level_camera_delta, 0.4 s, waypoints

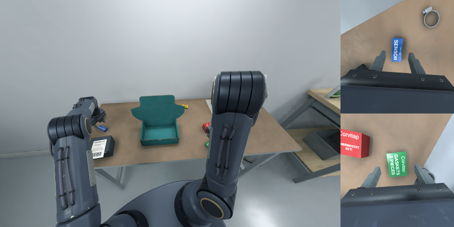R 276 635 368, 17 98 12, 54 1 -84, 82. L -494 635 494, -19 98 9, 43 0 91, 54. Base. Head -20 46. Camera 699, 0 73 69, 100 0 0

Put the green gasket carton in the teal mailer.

R498533501500498500500 L496502501500498500500 B500500500
